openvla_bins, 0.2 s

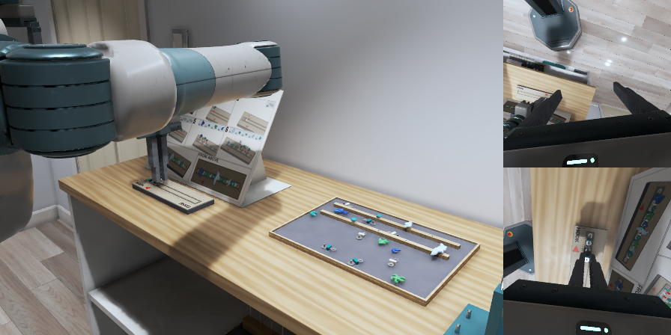R -240 23 1149, 1 94 34, 70 -25 67, 12. L -555 -211 1044, 1 94 34, -94 -11 32, 128. Base. Camera 456, -1 -94 -34

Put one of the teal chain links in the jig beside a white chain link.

128 132 130 128 128 128 0 128 128 128 128 128 128 255 128 128 128
